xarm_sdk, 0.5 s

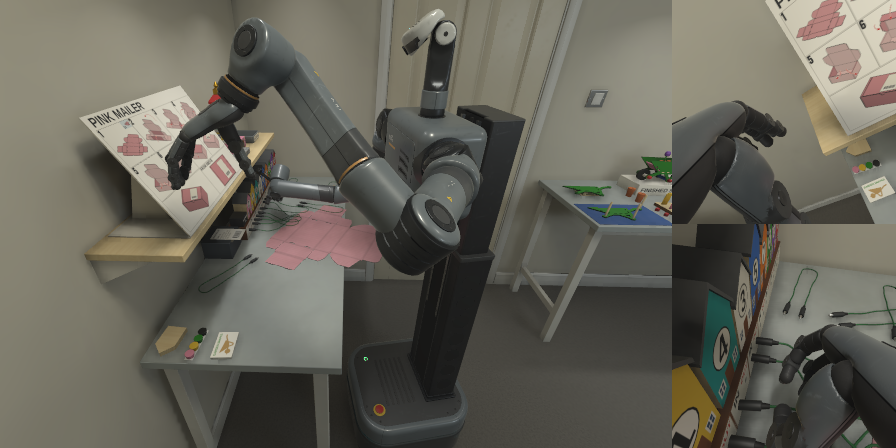R 524 -560 63, 48 -7 -88, -40 -90 -15, 11, tips 17 27 108, 26 65 109, 6 44 75, -13 40 67. L 556 241 523, 0 0 -100, -100 0 0, 96, tips 17 13 122, 29 -106 123, 6 -107 125, -18 -107 121. Base. Camera 428 817 743, -13 -85 -51, -99 15 0
right.set_servo_cartesian([524.2, -560.3, 63.2, -170.5, -27.3, -28.6])
right.set_gripper_position(95)
right.move_thumb(17.1, 27.2, 107.5)
right.move_index(25.6, 65.2, 109.0)
right.move_middle(5.6, 43.7, 74.6)
right.move_ring(-13.1, 40.2, 66.6)
left.set_servo_cartesian([556.1, 240.7, 522.8, 179.9, 0.1, -90.0])
left.set_gripper_position(850)
left.move_thumb(16.9, 12.6, 122.0)
left.move_index(29.1, -106.0, 123.5)
left.move_middle(5.6, -106.9, 124.6)
left.move_ring(-18.0, -107.0, 121.0)
base.move(0.0, 0.0, 0.0)

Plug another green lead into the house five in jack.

right.set_servo_cartesian([440.1, -582.6, 58.7, -172.3, -27.6, -26.6])
right.set_gripper_position(97)
right.move_thumb(17.2, 27.7, 107.6)
right.move_index(25.3, 65.0, 108.9)
right.move_middle(5.6, 43.7, 74.7)
right.move_ring(-13.4, 40.8, 66.3)
left.set_servo_cartesian([556.0, 240.7, 522.8, 179.9, 0.1, -90.0])
